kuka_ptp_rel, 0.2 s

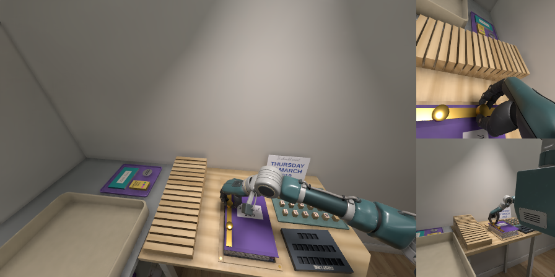R joints 67 59 -80 120 69 -51 9, 468 -91 79, 0 -1 -100, 60 80 0, 16, tips 16 32 124, 24 63 125, 6 63 124, -10 43 56, -22 42 51. Torso joints 646. Base. Camera 142 -4 607, 84 0 -55, 0 -100 0

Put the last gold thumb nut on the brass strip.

PTP_REL {A1 -0.48, A2 -0.13, A3 -0.18, A4 -0.35, A5 -0.44, A6 0.46, A7 -0.13}
GRIP(1.5)
